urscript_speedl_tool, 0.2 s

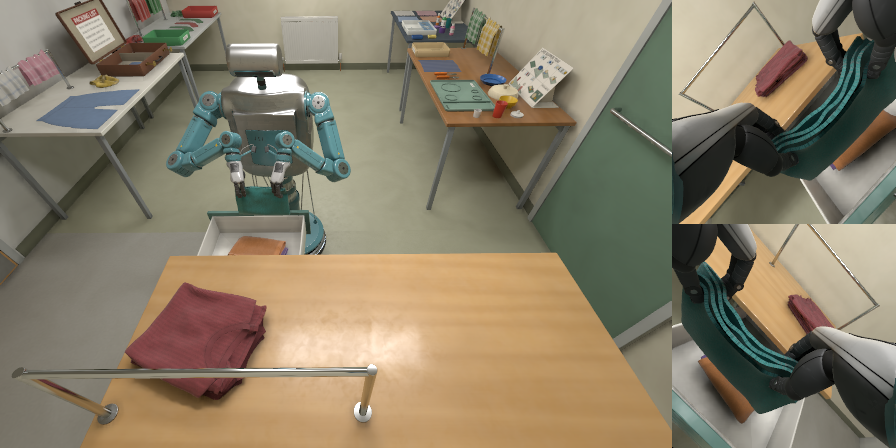R -405 851 1012, 1 100 -4, 14 -4 -99, 7, tips 16 35 124, 21 57 124, 4 58 125. L -247 851 1009, 0 100 -4, 17 4 98, 6, tips 16 -36 124, 22 -57 124, 5 -57 125. Base. Camera 1793, 0 72 70, 100 1 0

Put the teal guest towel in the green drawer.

speedl(in_tool([0.000, 0.000, 0.000, 0.00, 0.00, 0.00]), a=5) # right
rq_move(255) # right
set_thumb([0.000, 0.000, 0.000]) # right
set_index([0.000, 0.000, 0.000]) # right
set_middle([0.000, 0.000, 0.000]) # right
speedl(in_tool([0.000, 0.000, 0.000, 0.00, 0.00, 0.00]), a=5) # left
rq_move(255) # left
set_thumb([0.000, 0.000, 0.000]) # left
set_index([0.000, 0.000, 0.000]) # left
set_middle([0.000, 0.000, 0.000]) # left
set_base([-0.009, -0.115, -0.01])
